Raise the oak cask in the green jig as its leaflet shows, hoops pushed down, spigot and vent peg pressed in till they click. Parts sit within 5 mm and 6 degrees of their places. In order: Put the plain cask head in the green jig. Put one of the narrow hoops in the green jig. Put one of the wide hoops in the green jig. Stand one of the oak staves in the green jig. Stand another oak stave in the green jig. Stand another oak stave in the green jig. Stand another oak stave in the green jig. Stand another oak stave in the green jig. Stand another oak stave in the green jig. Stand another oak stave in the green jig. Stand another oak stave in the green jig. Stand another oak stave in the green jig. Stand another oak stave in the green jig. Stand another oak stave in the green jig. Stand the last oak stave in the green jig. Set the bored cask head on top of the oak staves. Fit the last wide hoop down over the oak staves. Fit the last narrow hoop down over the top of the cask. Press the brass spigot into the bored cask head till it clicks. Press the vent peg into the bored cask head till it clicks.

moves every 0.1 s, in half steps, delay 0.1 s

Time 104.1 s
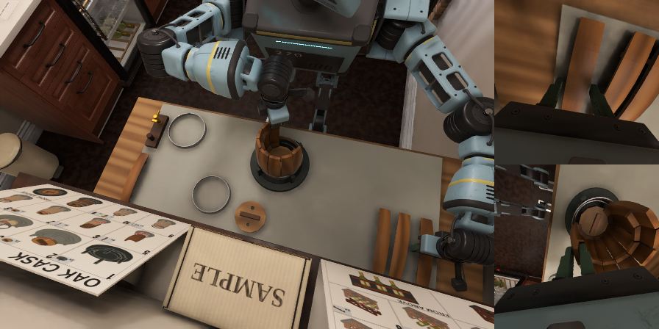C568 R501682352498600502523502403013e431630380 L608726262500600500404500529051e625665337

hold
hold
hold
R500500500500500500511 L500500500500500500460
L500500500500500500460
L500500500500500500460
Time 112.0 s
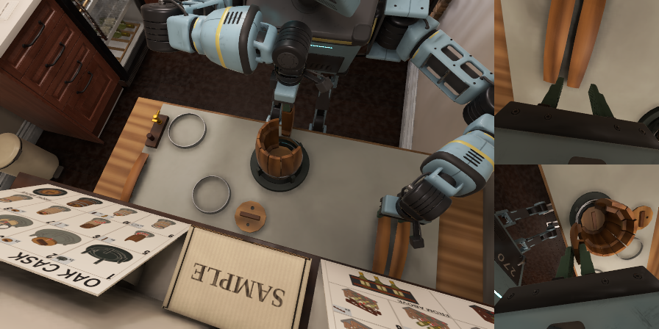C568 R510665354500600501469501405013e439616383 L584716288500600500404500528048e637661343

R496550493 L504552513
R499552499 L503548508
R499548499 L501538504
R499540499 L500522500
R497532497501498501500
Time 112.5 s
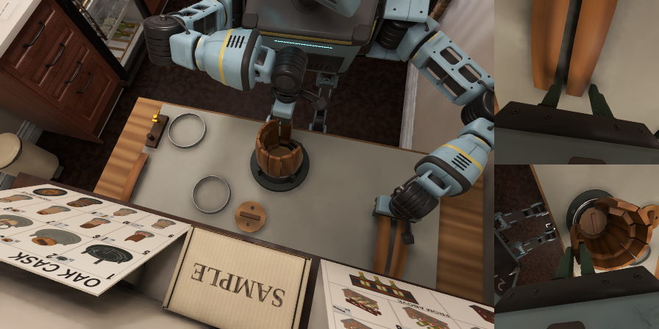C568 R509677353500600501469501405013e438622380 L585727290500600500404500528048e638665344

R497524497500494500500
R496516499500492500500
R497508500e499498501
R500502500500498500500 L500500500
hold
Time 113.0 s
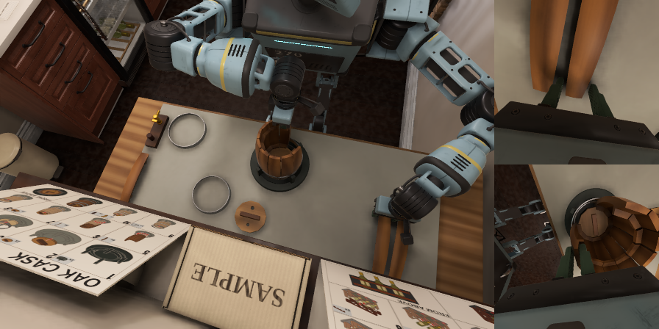C568 R509682352500600501473501404013e437624379 L584727289500600500404500528048e638665344

hold
R499500501500500500511 L500500500500500500460
L500500500500500500460
R500500500 L500500500500500500460
L500500500501500501465
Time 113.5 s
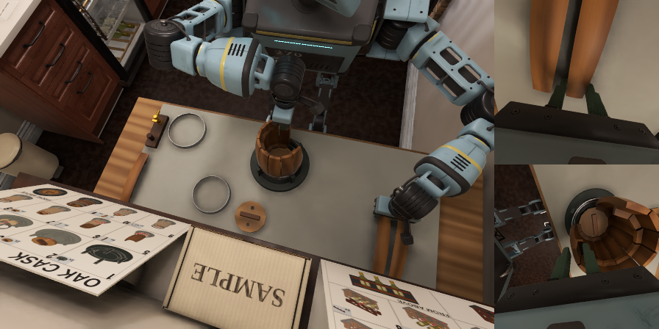C568 R508682352500600501473501404024e437624379 L584727289500600500404500528034e638665344

R500496500 L500496500
R500478500 L500478500500500500500
R501456499500502500500 L499454501499502501500e506476503
R508438497503514497500 L494424509494508506500e518466510
R517434494506528491500 L489410517492516511500e526468517
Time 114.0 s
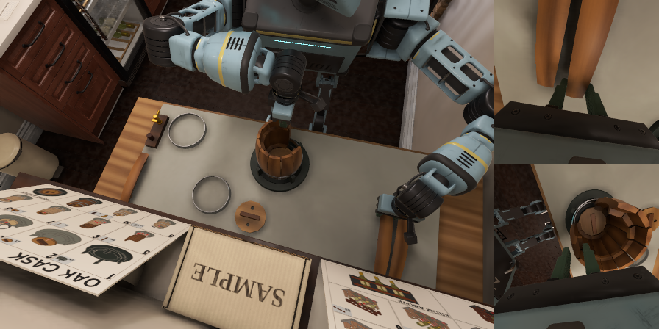C568 R509675352500600502471502404024e438622380 L584720290499600500404499529034e638663345

R531442488508546486500 L478422534486532526500
R539452483510560482500 L465444547481546537500
R544464481511566480500 L461470560478552540500
R545460480511568480500 L458474560475554543500
R544462481513568479500 L460476561475554543500
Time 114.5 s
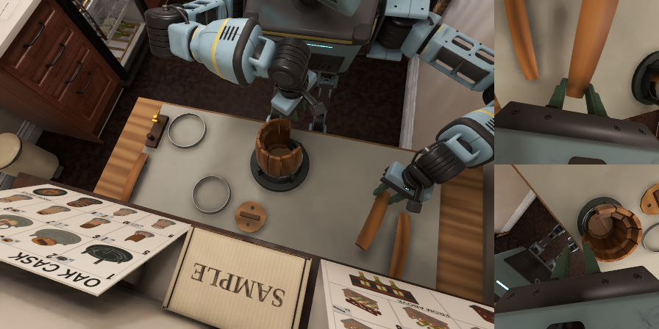C568 R518661348518598506430517430024e441617381 L576704301469594488424483563034e651659355

R544462478513568479500e510482510 L460476564476554541500
R542460477511568480500e511476514 L460476564478554543500
R542460477511568480500e511476514 L460476564476554544500
R539464480511564480500e510476513 L461474565475554543500
R534468480511558483500 L462474567476554541500
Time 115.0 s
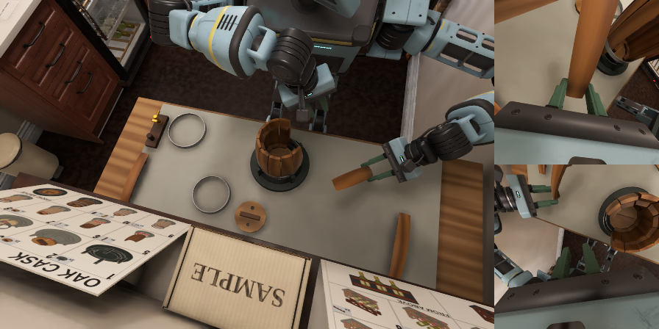C568 R530650342539592499409538487024e444612384 L565697319431572495473482595034e662662369

R525474483508546486500e507490504 L465474564478550540500
R517484489504530490500e501504496 L471478558481546537500
R508492494501514496500e500506494 L479484544485536527500
R503498497501504499500 L486488528490524518500
R500500500 L493494516494512509500
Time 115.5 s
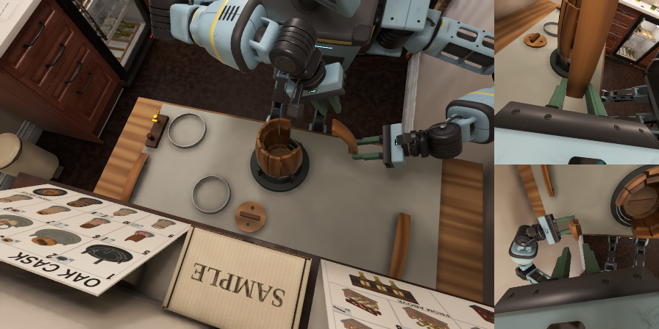C568 R535645339546588491413547517024e446610385 L558691334413547517518499598034e665663373

hold
hold
L500500500
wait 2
R508516497
R518530493
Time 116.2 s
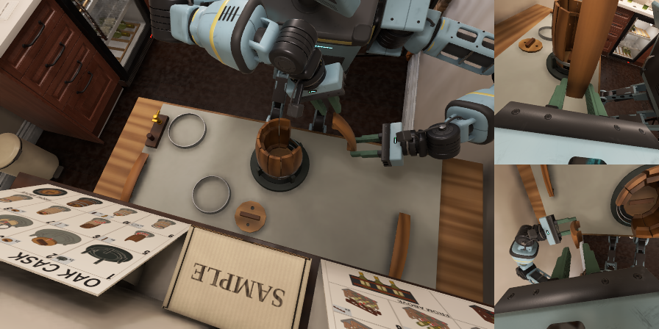C568 R535646339546588491413547517024e446610385 L557691335413547517520500598034e665663373

R523538491
R523538494499500499500
R518534496
R514526497
R508516500
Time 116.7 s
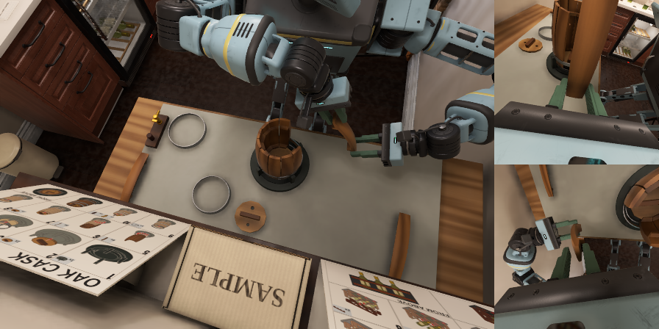C568 R541655337547588491414547517024e449613381 L557691335413547517520500598034e665663373

R503506500500500500476
hold
hold
hold
L500500500501500501517
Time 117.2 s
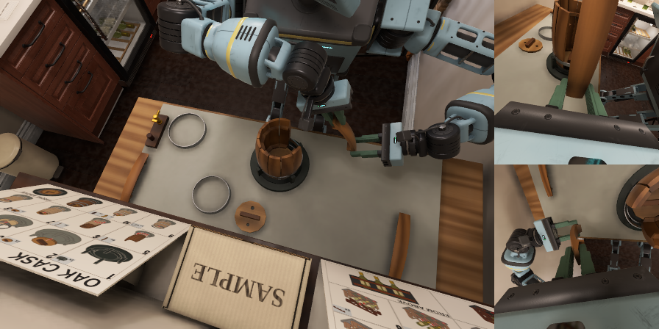C568 R541657337546588491414547517014e449614381 L557691335413547517520500598034e665663373

hold
hold
hold
R499500501 L503498500
R483500506500496503500 L517490497
R466502512500488511500 L535484490499498499500
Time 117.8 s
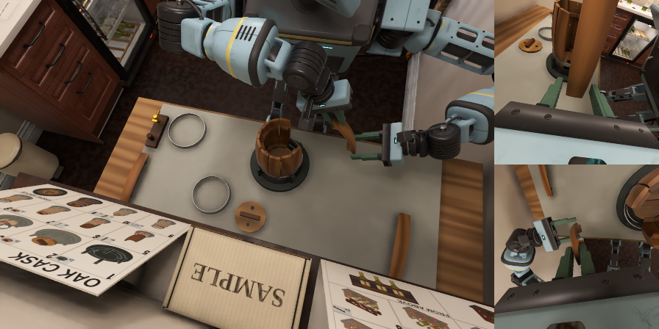C568 R540657338546589491413547516013e448613381 L559690334413546518520499598051e665663374

R462504519500474523500 L551486468504488490500
R468508522499460533500 L557496444511476480500
R471510521498452537500 L550514423518464470500
R469510523496446538500 L537530411522454463500
R462510524495442534500 L530536406522450460500e478502459
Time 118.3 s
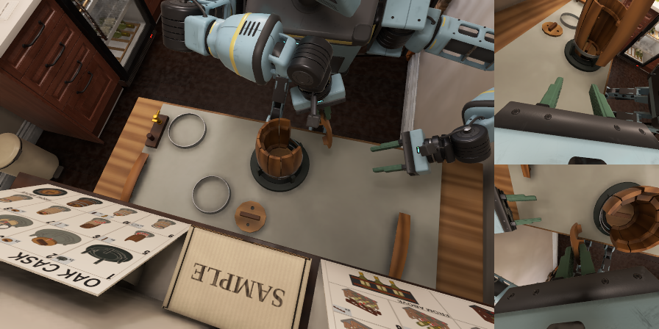C568 R532659343523597501404523486013e452613381 L571690321420560505498488599051e667661376

R458510526493440527500 L530536406521450459500e470496448
R458510526493442518500e487494507 L532536408521450459500
R461508523496446513500 L533536409522448457500
R470506516497460509500 L533536412522448457500
R480506512497474506500 L532536413521450459500
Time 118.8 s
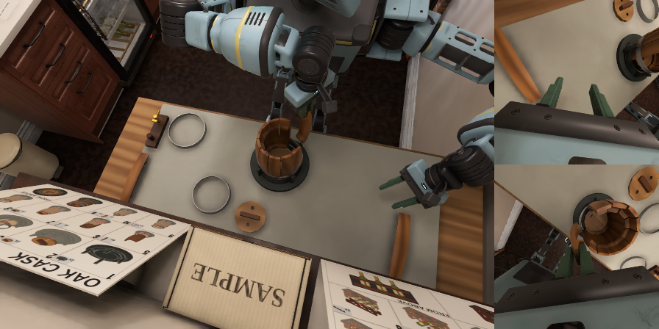C568 R521661349502600501422502438013e451611382 L580700296450586490447479582051e658660362

R492502506499486501500 L535534413521450459500
L535534416522450457500
R500500500 L532530422521454462500
R500500500500500500500 L528526432517458466500
L521520450512468473500
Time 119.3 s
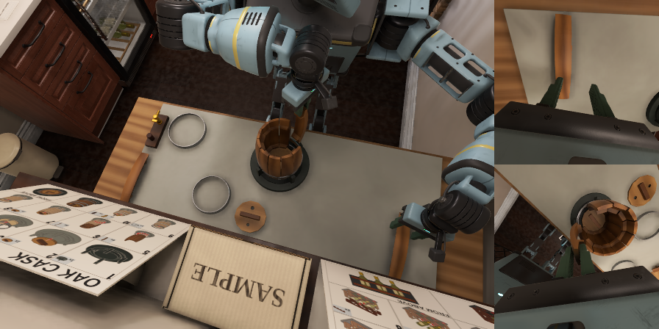C568 R519662350500600500428500431013e449612382 L590709272491599496410493542051e633659341

L512512467510480482500
L507506484504490490500
L503502494
hold
hold
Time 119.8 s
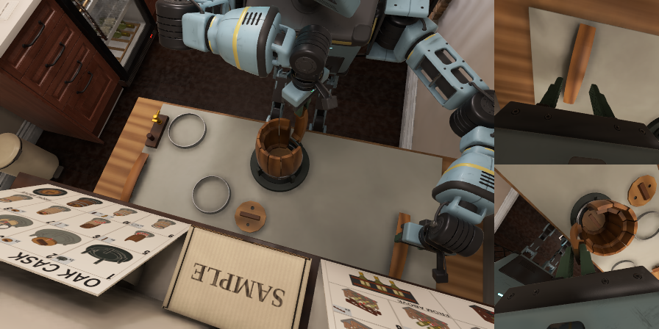C568 R519662350500600500428500431013e449612382 L592711268499600500406499533051e625658337

hold
R490514493500504500500 L501524499
R483530489501508499500 L503546497500502500500
R484546490 L501556496
R491554494 L500550497
R497554500 L500544500
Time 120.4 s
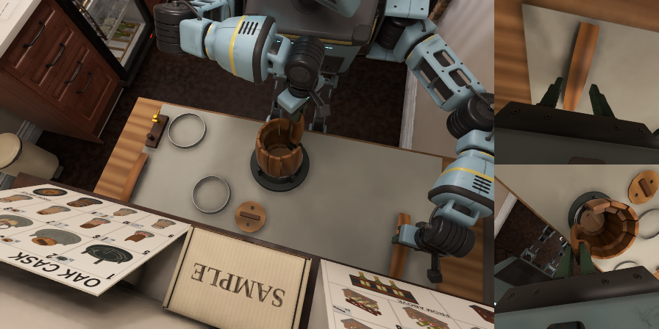C568 R517668349501600501425501433013e447615381 L592719267500600500406500534051e625662337

R497548500 L500536500
R499540499 L500522500
R497534497500498500500 L500508500
R494524500500494500500
R494516503500492500500
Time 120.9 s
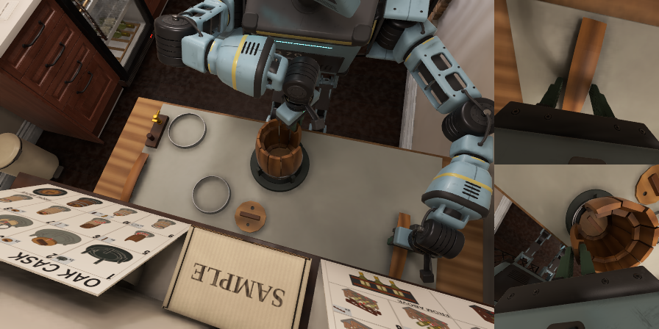C568 R516680348501600500426501433013e445621378 L592726267500600500406500534051e624665337

R497508503
hold
hold
R500500500500500500510 L500500500500502500460
L500500500500502500460
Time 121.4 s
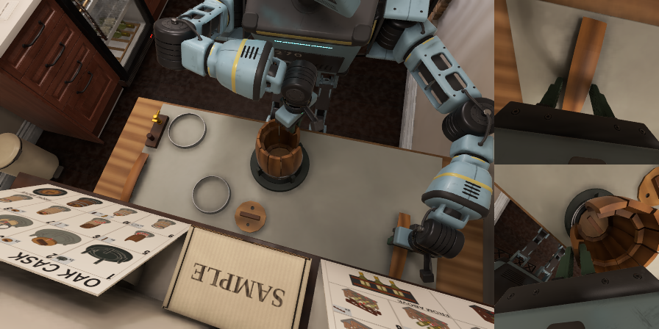C568 R515683348500600500428501430013e444622378 L592726267500600500406500534051e624665337

L500500500500500500460
L500500500500500500490
R500496500 L500496500500500500490
R500480497e501486507 L500478500500500500490
R501460499 L499452501
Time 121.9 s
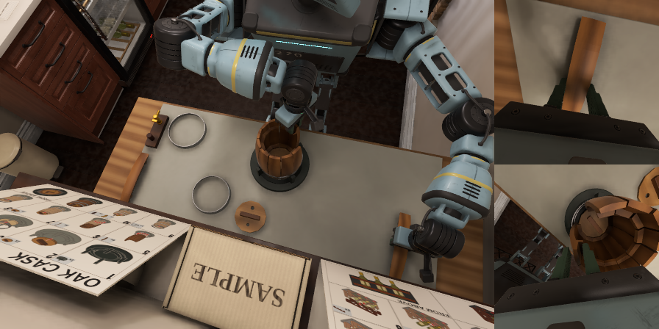C568 R515682348501600501428501430023e444622378 L592726267500600500406500535037e624665337

R504438499501504499500 L492424509497504503500
R508424497504512496500 L486410520494510509500
R520420494508528489500 L472420543489524520500
R532420490511542483500 L457438564485536530500
R539432485513550479500 L447454580482546536500
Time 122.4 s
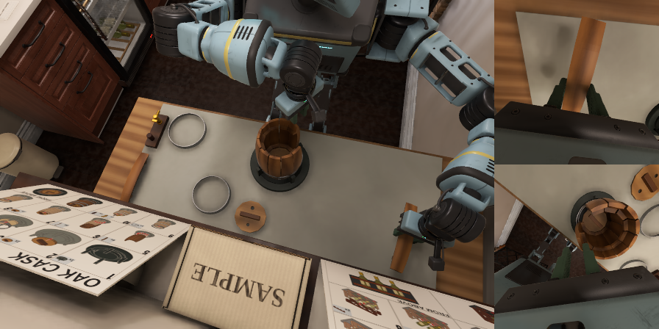C568 R518663347507600504419508442023e446616380 L587706274489599494412493547037e632658341

R542446483512556476500e510486507 L439460591479550541500
R542464480510560473500e500488508 L434460598479554544500
R542478480507560470500 L434458601478554545500
R539488480504554473500 L436460600476554544500
R537494480501550476500 L436460602478554543500e541502549
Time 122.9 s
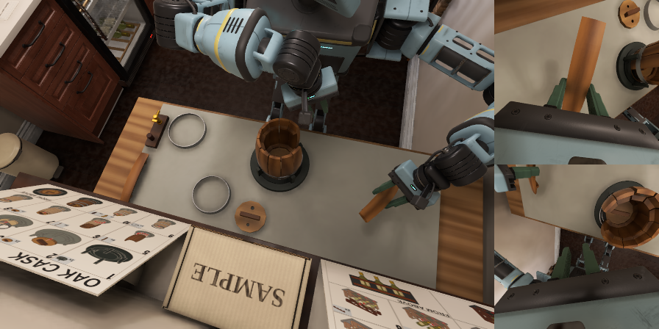C568 R531652342536593501407536496023e447612382 L569694302445583490454481587037e655661359

R530498484500540480500 L436458602479554544500
R518498490500528486500 L437456604478554545500
R508500491500516492500 L443460601478552543500
L449462592479548538500
R500500500 L458470574485538530500
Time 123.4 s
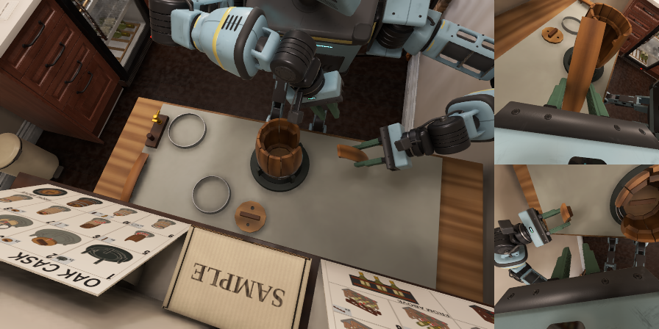C568 R535651339546588491413547518023e445611384 L555683327419558506502492600037e661662367

L471478553489528523500
L483488528494516514500
hold
hold
L500500500
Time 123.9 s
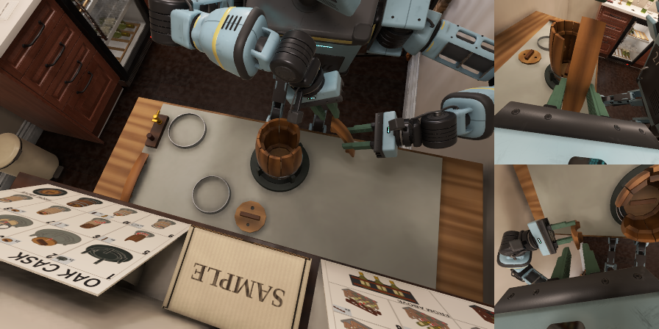C568 R535651339546588491413547517023e445611384 L549679337414547517520500598037e661664368

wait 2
R508516497
R516530496499500499500
R520538494
R520536494500502497500
R518532496
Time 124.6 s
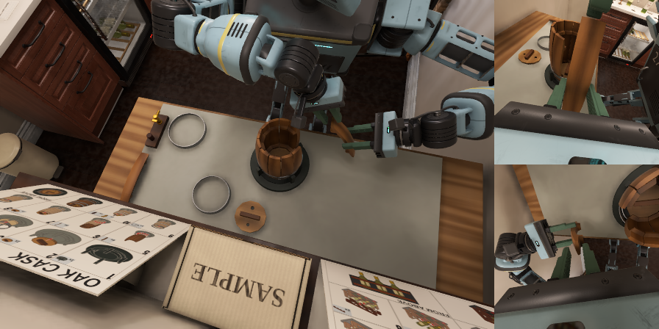C568 R538656338547588491414547517023e446613382 L549679337414547517520500598037e661664368

R514526497500500500500
R507514499
R503506500500500500477
hold
hold
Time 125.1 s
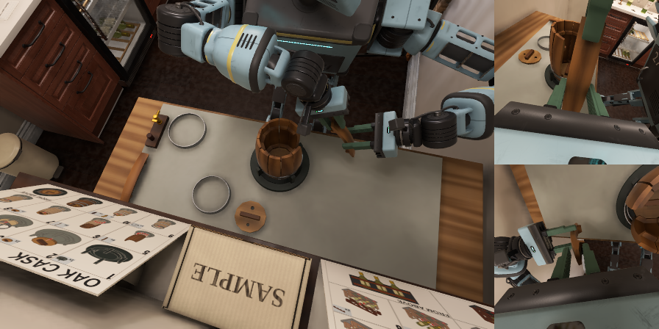C568 R541662337547588491414548518022e448615380 L549679337414547517520500598037e661664368

hold
L500500500500502500517
hold
hold
R500498500
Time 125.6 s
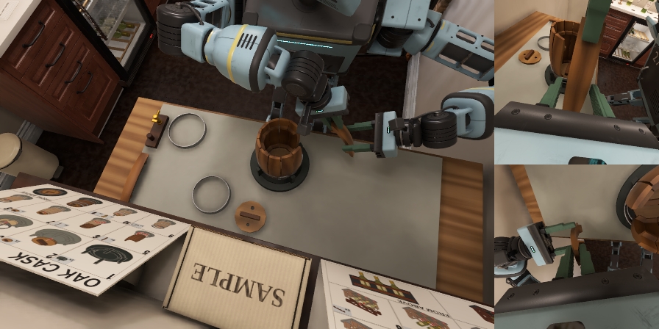C568 R541662337547588491414548518013e448615380 L549679337414547517520500598054e661664368

R497498500 L503498500
R482500502500500506500 L517492497
R466500503503502514500 L534482494
R463500498506504531500 L551472491
R466500492509504545500 L559468488
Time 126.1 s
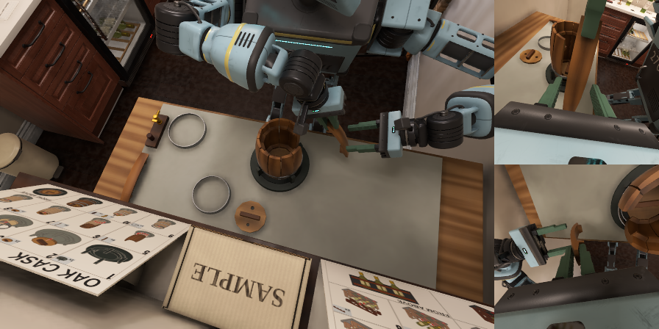C568 R537662338543590492412544519013e448614381 L553677336414547518520500598054e663663370

R463500486512506551500 L554472488
R455498483510508549500 L538480493
R453494485507508535500e537504494 L518490496
R462496488503506520500
R477498492503504508500
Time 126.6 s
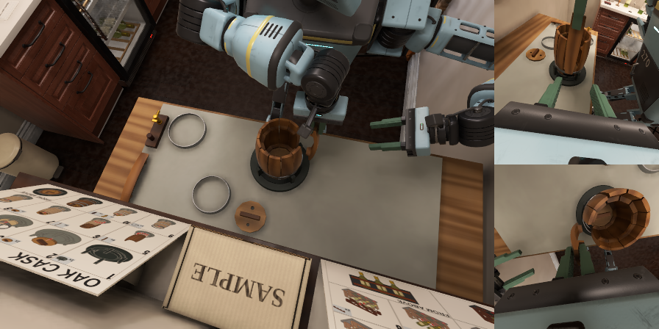C568 R526662334504600499404504527013e462609381 L565671334414547518520500598054e667660376

R493498499
R501500501500500500500
hold
hold
R489516500500496497500
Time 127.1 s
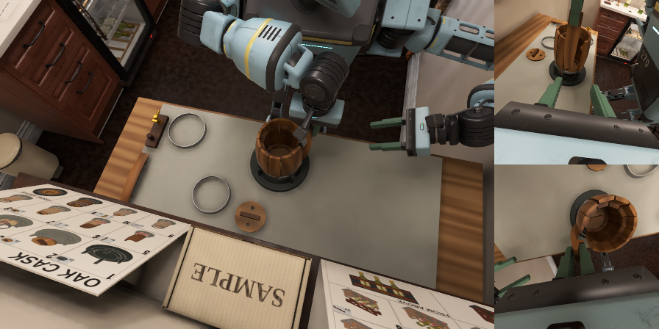C568 R523661334500600500404500528013e463610380 L564671334414547518520500598054e667660376

R480534500500492494500
R483548500499492496500
R492554500500496497500
R496554501
R499550501
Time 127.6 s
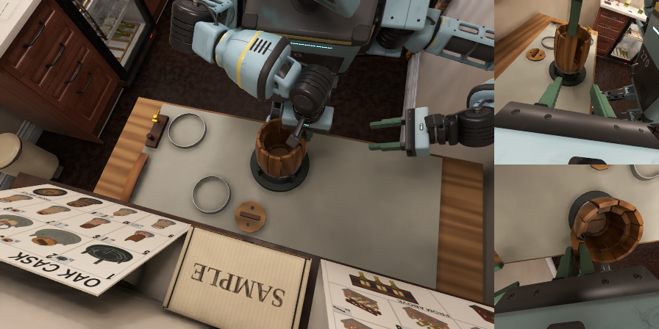C568 R520671334503600500403503524013e457614379 L564671334414547518520500598054e667660376

R497542500
R497532500500502500500
R496524499500506500500
R497518497500508500500
R497508497
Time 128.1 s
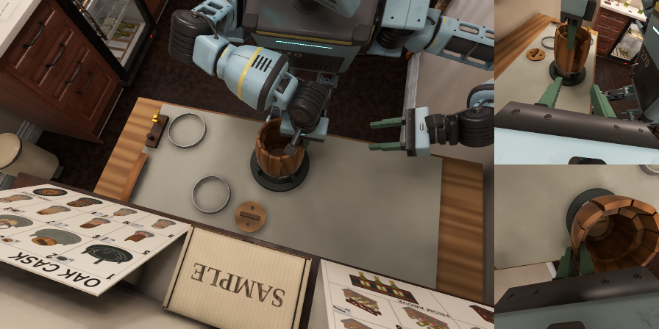C568 R519682333503600500403503526013e455618377 L564671334414547518520500598054e667660376

hold
hold
hold
R500500500
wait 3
R500500500500500500511
